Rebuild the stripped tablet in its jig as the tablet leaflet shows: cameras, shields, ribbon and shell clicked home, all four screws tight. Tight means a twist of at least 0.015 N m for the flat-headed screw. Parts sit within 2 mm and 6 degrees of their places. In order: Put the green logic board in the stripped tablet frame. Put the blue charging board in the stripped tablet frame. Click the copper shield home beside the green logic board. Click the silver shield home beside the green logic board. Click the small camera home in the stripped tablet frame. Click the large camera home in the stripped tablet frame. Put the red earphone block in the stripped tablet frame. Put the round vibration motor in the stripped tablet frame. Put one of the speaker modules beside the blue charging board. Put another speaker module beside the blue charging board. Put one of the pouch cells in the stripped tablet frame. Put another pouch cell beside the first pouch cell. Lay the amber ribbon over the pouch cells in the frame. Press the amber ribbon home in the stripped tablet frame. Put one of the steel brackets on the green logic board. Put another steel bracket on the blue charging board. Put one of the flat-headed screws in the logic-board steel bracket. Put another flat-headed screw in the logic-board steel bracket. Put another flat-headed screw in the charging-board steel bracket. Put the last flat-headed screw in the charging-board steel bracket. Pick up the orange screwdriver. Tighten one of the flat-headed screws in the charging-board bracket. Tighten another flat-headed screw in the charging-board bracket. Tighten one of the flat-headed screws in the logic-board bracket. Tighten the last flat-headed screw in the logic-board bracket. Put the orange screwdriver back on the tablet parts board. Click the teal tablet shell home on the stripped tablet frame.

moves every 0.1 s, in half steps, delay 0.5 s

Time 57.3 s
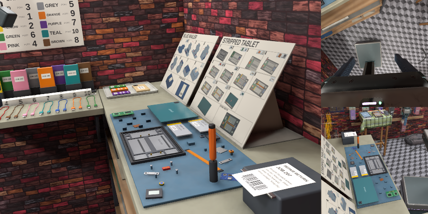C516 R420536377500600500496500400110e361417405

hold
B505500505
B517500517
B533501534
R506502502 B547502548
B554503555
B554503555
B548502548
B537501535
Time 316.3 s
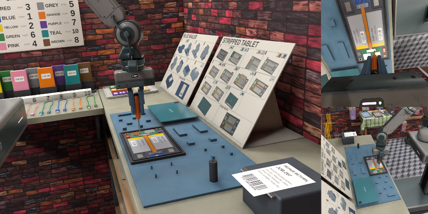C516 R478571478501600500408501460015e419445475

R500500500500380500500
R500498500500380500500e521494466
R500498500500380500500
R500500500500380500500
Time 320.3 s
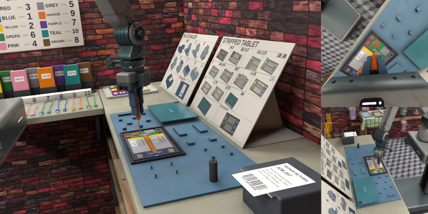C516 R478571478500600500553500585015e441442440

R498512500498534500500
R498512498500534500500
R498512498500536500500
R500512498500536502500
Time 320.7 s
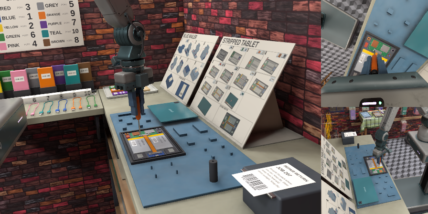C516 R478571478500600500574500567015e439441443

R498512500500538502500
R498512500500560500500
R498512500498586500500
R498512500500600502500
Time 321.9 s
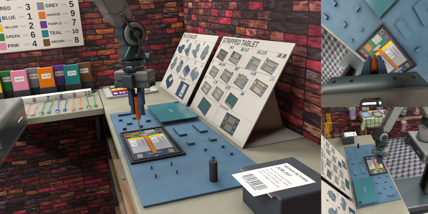C516 R478571478500600500588500453015e433440454

R498512500500534500500
R498512500500534500500
R498512500500534502500
R498512500500534502500
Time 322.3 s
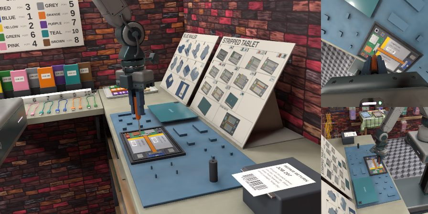C516 R478571478500600500574500433015e431441457

R498512500500538502500
R498512500500560500500
R498512500500586502500
R498512500500598502500
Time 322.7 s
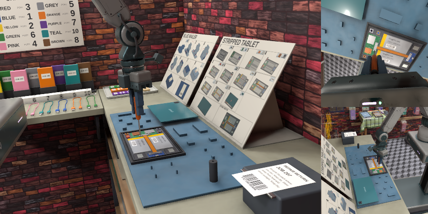C516 R478571478501600500558500418015e430441458

R498512500500600502500
R498512500500602500500
R498512500500598500500
R498512500500574502500
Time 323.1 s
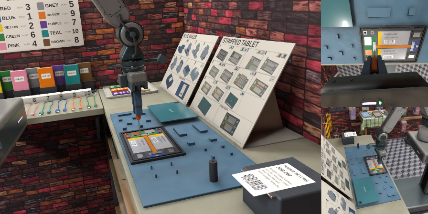C516 R478571478501600500524500403015e428441461

R498512500500550502500
R498512502500538502500
R498512502500534500500e494514522
R498512502500532502500
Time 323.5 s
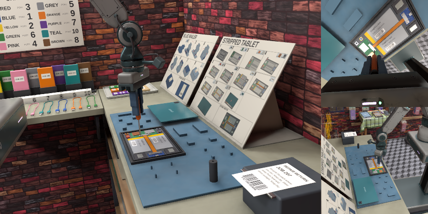C516 R478571478501600501446501416015e423443469

R498512500500538502500
R498512500500562502500
R498514500500586500500
R498514502498598500500
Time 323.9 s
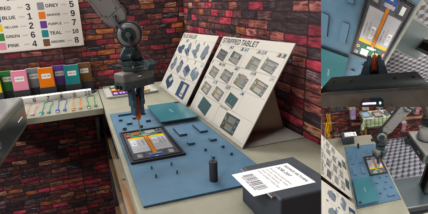C516 R479571478501600501425501434015e422444471

R502500500500488500500
R502500500
hold
hold
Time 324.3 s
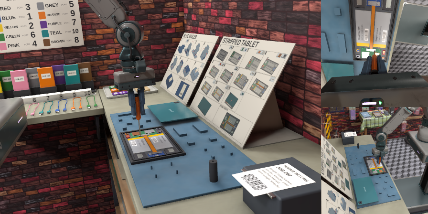C516 R478571478501600501403501474015e418447477

hold
R500506502500514500500
R500512502500530502500
R498514502498552502500
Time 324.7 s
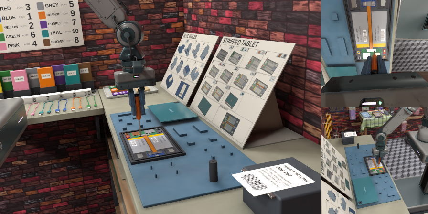C516 R479571478501600501405501469015e419446476

R498514502498566500500
R498514500500548500500
hold
hold
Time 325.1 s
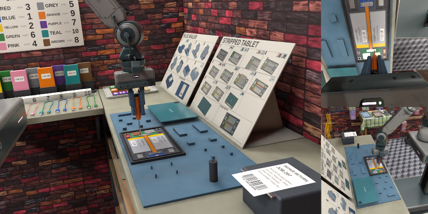C516 R479571478501600501402501479015e419447477

hold
R498508500498490500500
R498504500498480500500
R498498500500482502500
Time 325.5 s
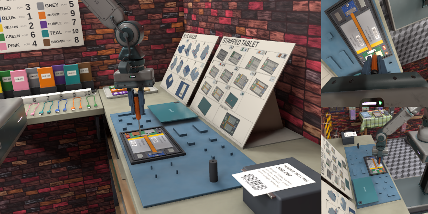C516 R479571478501600500400501510015e417449480

R500494500500486502500
R502492500500468500500
R500494500500442500500
R500494500500418500500e512486475
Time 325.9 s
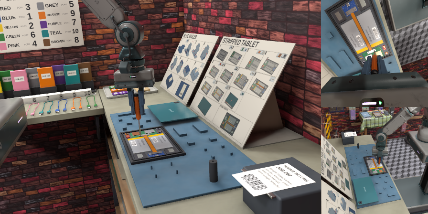C516 R479571478501600500400501503015e416448480

R504494502500400500500
R504496502500392500500
R506498501500390500500
R506498501500390500500
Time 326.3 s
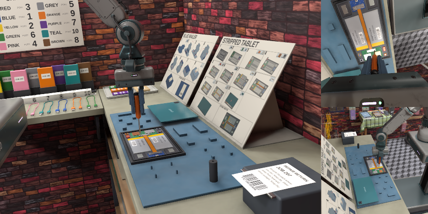C516 R478570478500600500402500478015e418446477

R508498501502390500500
R508498503502392500500
R508500501500392500500e521496472
R506500503500390500500
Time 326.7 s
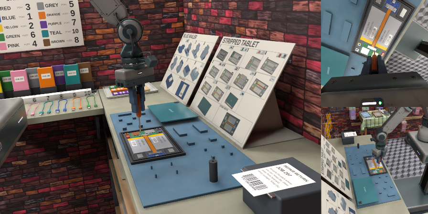C516 R479569479500600499445500417015e422443470

R504500502500390500500
R506498501500390500500
R506498501500390500500
R506500501500390500500
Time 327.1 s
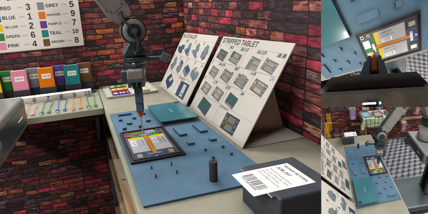C516 R481569479500600500521500402015e427441462

R508500501500392500500
R506500501500392500500
R506500503500390500500
R506502503500390500500
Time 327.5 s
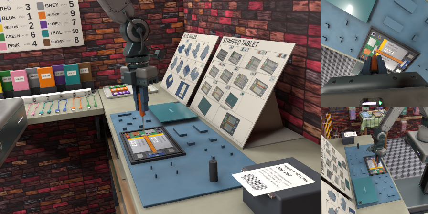C516 R482569479500600500585500448015e432441455

R506502501500390500500e523506470
R506502501502390500500
R506502501502392500500
R504504500500402500500
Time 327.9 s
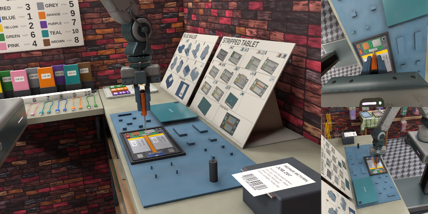C516 R483569479500600500597500526015e437441447

R502504500500416498500
R500502500500440500500
R500502500500464500500
R500500500500482500500
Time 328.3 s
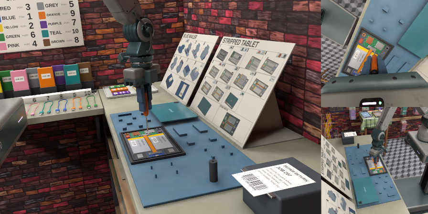C516 R484570480499600500549500587015e442443440

hold
hold
hold
R496506500
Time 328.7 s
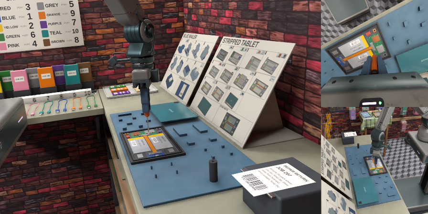C516 R485570480500600500506500600015e445445436

R492510499
hold
hold
hold
R500506502500550502500
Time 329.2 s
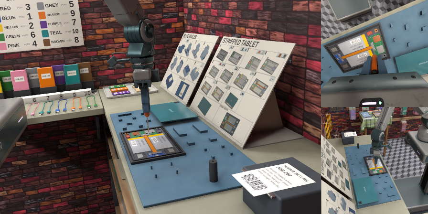C516 R485570480500600500501500600015e445445436

R500506502500598500500e482494539
R500506504500620500500
R502506504500622500500
R502506502500622502500
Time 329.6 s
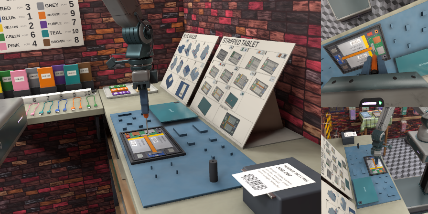C516 R484571480500600500501500600015e445445436

R502506502500622502500
R502506502500624500500e478502546
R502506500500624500500
R502506500500622500500
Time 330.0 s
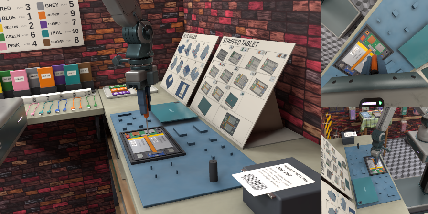C516 R484571480500600500563500578015e441443444

R504506500500622500500
R502506498500622500500
R502506498500622500500e478508544
R502506498500622500500
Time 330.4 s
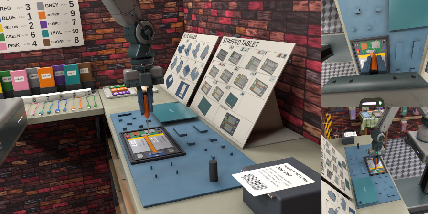C516 R485571480500600500600500500015e436443452

R500506498500622500500
R500506498500624500500
R500506496500624500500
R498506498500622500500
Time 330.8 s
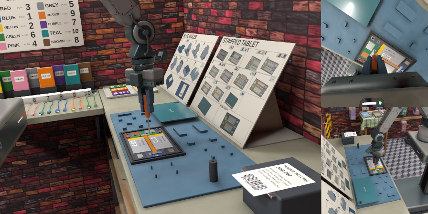C516 R485571480500600500564500423015e432444460

R498506498500622500500e474518546
R496506498500622500500
R496506498498622500500
R496506500498622500500
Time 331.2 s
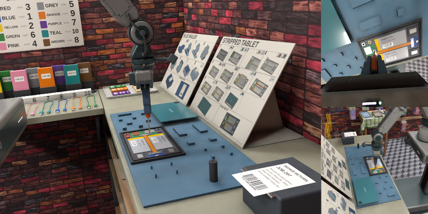C516 R486571479500600500481500402015e427446468

R496506500498624500500
R496506500500622500500
R496506502500622500500
R496506502500622500500e474536544
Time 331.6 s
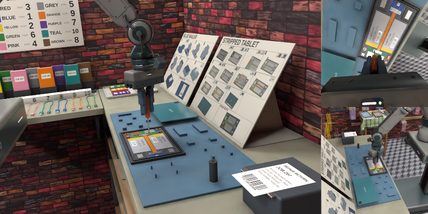C516 R485571479500600500412500452015e422449477

R496506504498622502500
R498506504498622502500
R498504504498614502500
R498500502500574500500
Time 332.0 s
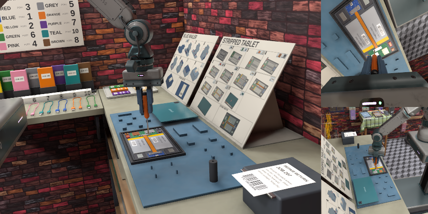C516 R485571479501600501407500538015e417454484

R500496500500522500500
R500496498500458500500
R502498498500408500500e514478479
R502498496500384500500
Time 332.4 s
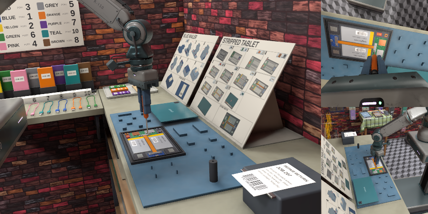C516 R484571480501600500470500595015e412461492

R502498498500380500500
R504498496500380500500
R504500496500378500500
R504500498502378500500e523476464
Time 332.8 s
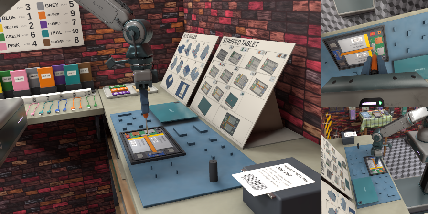C516 R484570480501600500478500598015e412460492

R504500500502380500500
R502500502500380500500
R504498502500380500500
R502498500500380500500
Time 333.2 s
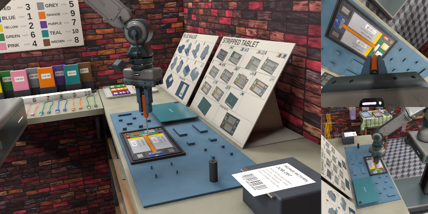C516 R484570479500600500412501547015e417454485

R502498500500380500500
R502500502500380500500
R502500504500380500500
R500500504500380500500
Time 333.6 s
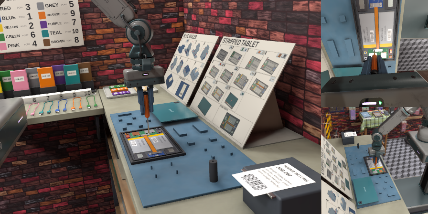C516 R485570479500600500413500451015e423448475

R500500504500380500500
R500500504500380500500e519494466
R498500504500380500500
R496498502500380500500
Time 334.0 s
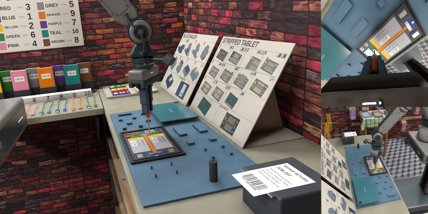C516 R486570479500600500471500404015e427445468

R496498500500378500500
R496500500500378500500
R496500502500380500500
R496500500500380500500e519500466
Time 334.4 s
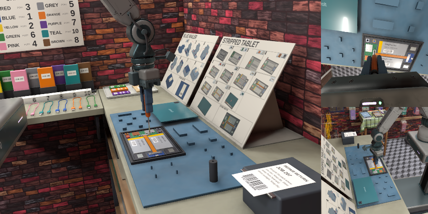C516 R486570480500600500565500424015e433443459

R496500498500380500500
R496500498500380500500
R498500496500380500500
R498500496500380500500
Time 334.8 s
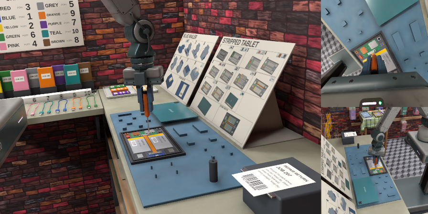C516 R485570481500600500600500502015e437443450

R500498496502388500500
R500498498502430500500
R500500498500474500500
hold
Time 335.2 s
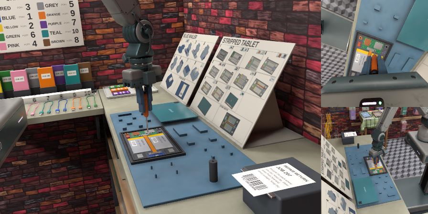C516 R484570480500600500570500571015e440443444

R500500502500500500500
hold
R502504500500500500500
R504508500500508500500
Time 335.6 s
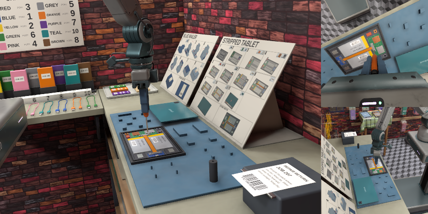C516 R484570479500600501504499600015e445444436

R504508500500548500500e492500527
R502504500500594500500
R500504500498618500500
R500504500498622500500
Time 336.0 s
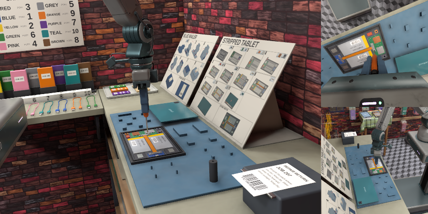C516 R484570480500600501502499600015e445445436

R500504500498622500500
R500504500498622500500
R500504498500622502500
R500504498500622502500
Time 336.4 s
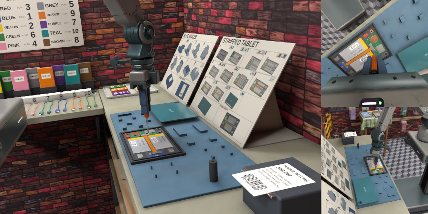C516 R484571480499600501535499594015e443444440

R498504498500624502500
R498504500498624500500
R498504500498622500500e473506550
R498504500500622502500
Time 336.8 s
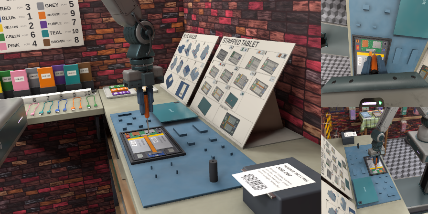C516 R485571480500600500597500523015e437443450

R498504498500622502500
R498504498500622502500
R498504498500622500500
R498504500500624500500
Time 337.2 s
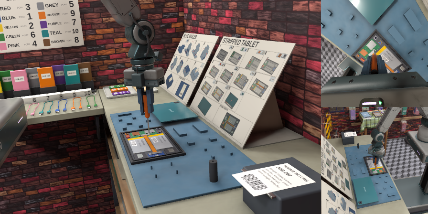C516 R485571480501600500585500448015e434443456

R498504500500624502500e474518548
R498504500500622502500
R498504500500622500500
R496504500500622500500
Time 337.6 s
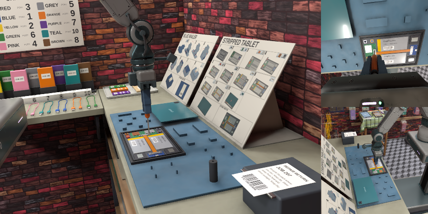C516 R485571480500600500503500400015e428445467

R496504500500622500500
R498504500500622502500
R498504500500622502500
R498504500500622502500e476534544
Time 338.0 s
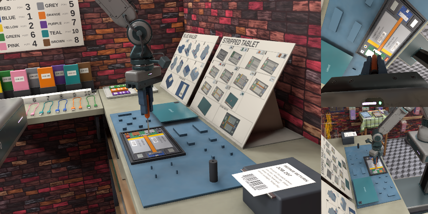C516 R485571480500600500424500434015e423449476

R498504500498622500500
R498504500498622500500
R498504500498622500500
R498504500500614502500
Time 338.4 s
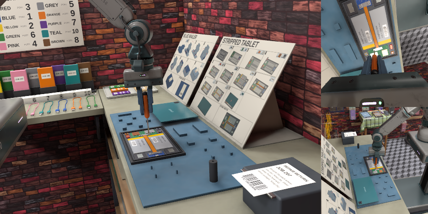C516 R485571480501600500401500517015e418453483

R498500500500574502500
R498496500498522500500
R500496498498458500500e501492494
R500496498500406500500
